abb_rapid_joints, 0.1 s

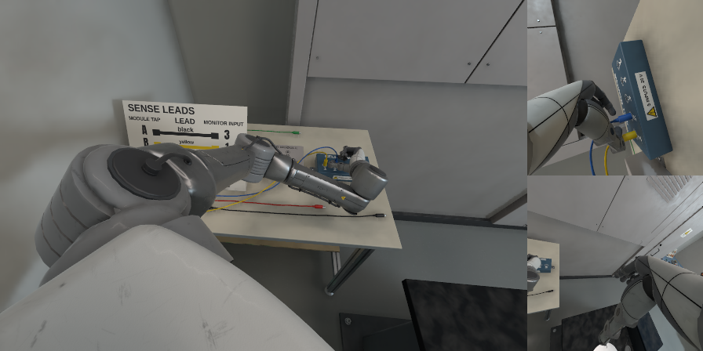R joints 94 62 -45 108 -100 103 -117, 544 -144 558, 0 0 -100, 100 0 0, 104, tips 9 -10 133, 25 112 135, 7 113 135, -11 113 131. L joints 46 31 -73 76 -6 -92 44, 711 296 77, 4 86 -51, -100 5 1, 14, tips 16 -30 122, 18 -72 124, 7 -47 80, -11 -43 71. Torso joints 863. Base. Head 46 51. Camera 110 55 707, 44 46 -77, 72 -70 0
T_ROB_R: MoveAbsJ [93.6,61.8,-45.1,107.5,-99.9,103.3,-117.4], vmax, fine, tool0;
T_ROB_R: g_MoveTo 103.7;
T_ROB_R: Set_thumb [8.8,-9.9,133.1];
T_ROB_R: Set_index [24.9,112.2,134.9];
T_ROB_R: Set_middle [6.5,112.7,135.3];
T_ROB_R: Set_ring [-11.4,113.1,131.3];
T_ROB_L: MoveAbsJ [45.9,30.8,-73.4,76.1,-5.9,-91.6,43.6], vmax, fine, tool0;
T_ROB_L: g_MoveTo 13.6;
T_ROB_L: Set_thumb [16.3,-29.8,122.1];
T_ROB_L: Set_index [17.7,-72.2,123.8];
T_ROB_L: Set_middle [6.6,-47.0,79.8];
T_ROB_L: Set_ring [-10.8,-43.5,71.3];
Set_torso [863.2];
Set_base [0.0,0.0,0.0];
Set_head [45.8,50.6];

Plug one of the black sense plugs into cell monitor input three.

T_ROB_R: MoveAbsJ [93.6,61.8,-45.1,107.6,-99.9,103.3,-117.3], vmax, fine, tool0;
T_ROB_L: MoveAbsJ [46.3,30.3,-73.2,76.5,-5.8,-92.5,43.2], vmax, fine, tool0;
T_ROB_L: g_MoveTo 13.2;
T_ROB_L: Set_thumb [16.3,-29.6,121.9];
T_ROB_L: Set_index [17.7,-71.8,123.6];
T_ROB_L: Set_middle [6.2,-47.4,79.2];
T_ROB_L: Set_ring [-10.8,-43.5,71.4];
